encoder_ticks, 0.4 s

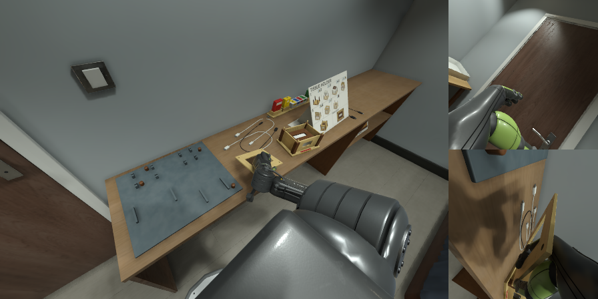R joints -28 45 1 126 -22 -84 13, 293 -505 69, -17 -83 -53, 98 -14 -10, 19, tips 13 27 124, 23 55 123, 5 67 125, -10 43 56, -22 42 51. L joints -48 11 74 143 108 -25 32, 254 436 388, 90 -44 0, -42 -85 -33, 96, tips 15 12 123, 21 -106 124, 4 -106 125, -13 -107 122, -28 -104 102. Torso joints 421. Base. Head -40 45. Camera 80 -53 632, 54 -45 -71, -64 -77 0
1732,2565,2054,3482,1803,1093,2196,19,13,27,124,23,55,123,5,67,125,-10,43,56,-22,42,51,1505,2177,2892,3674,3272,1766,2412,96,15,12,123,21,-106,124,4,-106,125,-13,-107,122,-28,-104,102,421,0,0,2048,1592,2564

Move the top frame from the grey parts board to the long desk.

1751,2527,1997,3416,1731,1128,2228,5,12,42,120,23,54,123,6,52,118,-11,43,55,-21,41,52,1506,2176,2892,3673,3273,1766,2411,96,15,12,123,21,-106,124,4,-106,125,-13,-107,122,-28,-104,102,421,0,0,2048,1593,2564
